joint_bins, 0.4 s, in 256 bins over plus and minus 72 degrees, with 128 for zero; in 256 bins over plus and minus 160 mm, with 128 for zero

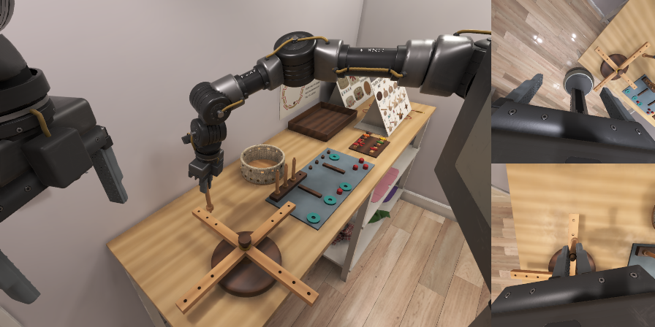R joints 91 14 -113 61 -65 1 -30, 684 -204 1028, 20 -4 -98, -20 -98 0, 13. L joints 134 14 -131 74 -78 48 139, 588 236 1352, 0 0 -100, 0 -100 0, 110. Torso joints 894. Camera 367 357 1552, 25 -78 -58, -96 -28 -5

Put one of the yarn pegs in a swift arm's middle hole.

126 126 127 122 130 130 125 0 128 128 128 128 128 128 128 255 128
